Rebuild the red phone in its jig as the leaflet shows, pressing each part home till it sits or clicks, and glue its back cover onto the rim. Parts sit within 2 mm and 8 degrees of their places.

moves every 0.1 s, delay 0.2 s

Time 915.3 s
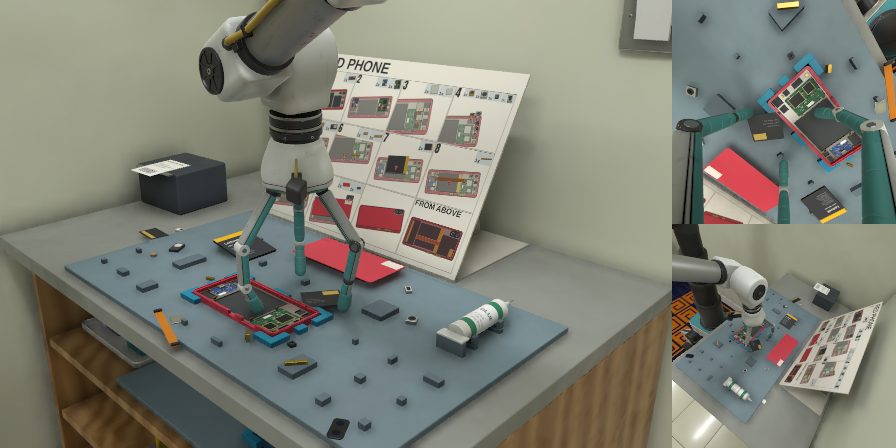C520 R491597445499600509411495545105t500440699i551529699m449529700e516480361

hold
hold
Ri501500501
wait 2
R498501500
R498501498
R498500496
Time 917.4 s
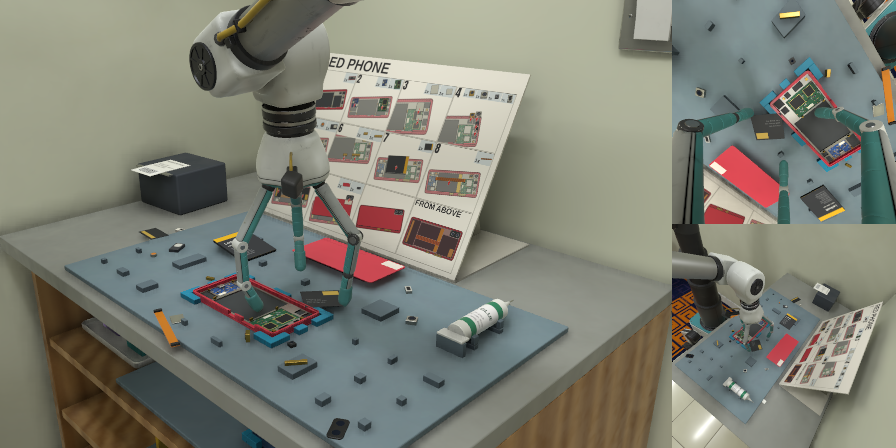C520 R491594443503600509411498545105t500441700i551530700m449529700e516479360

R488500511500514500500
R489501511500514500500
R488501511500514500500
R489501511500513499500e496506516
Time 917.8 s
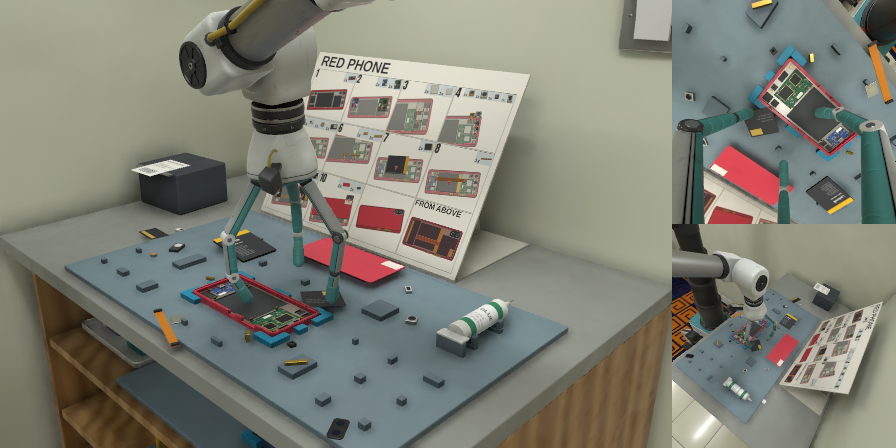C520 R488594447504600509419498558105t500441700i551530700m449529700e515482363

R491502507499509496500e496505518
R493504504498505493500e496504518
R496504501498502493500
hold
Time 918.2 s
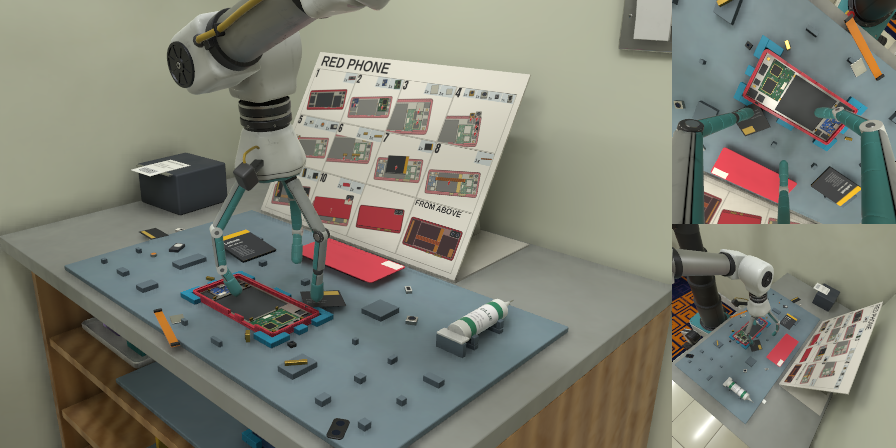C520 R485594450506600508428499569105t500441700i551530700m449529700e514484368

hold
hold
hold
Ri500499500
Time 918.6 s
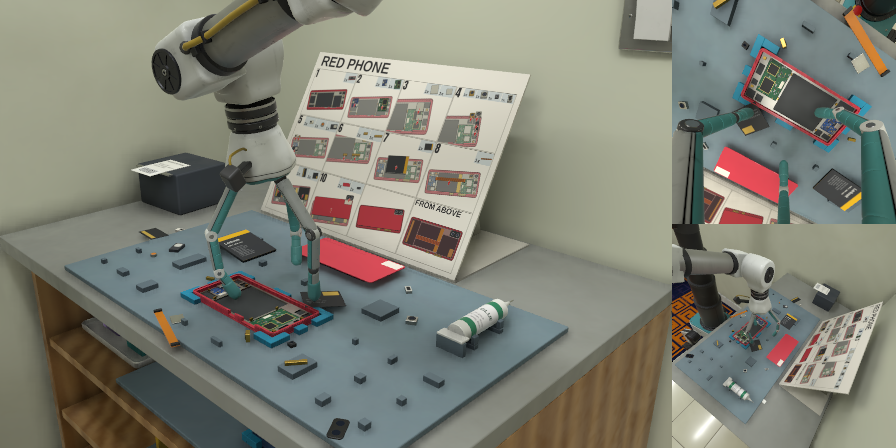C520 R485595451512599506430504571105t500441700i551530700m449529700e513485371

Ri500499499
hold
hold
hold
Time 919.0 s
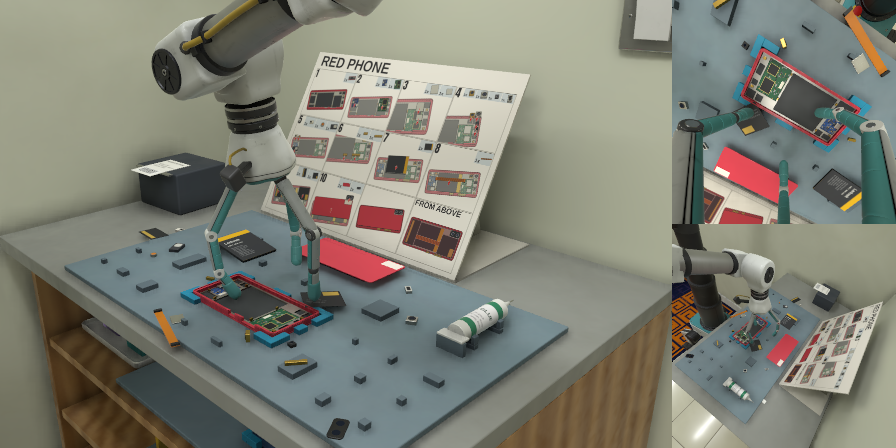C520 R485595451512599506429504571105t500441700i551530700m449529700e513485371

hold
hold
R498502500501500501500
R499503499501500502500
R499504499501500503500i500501501
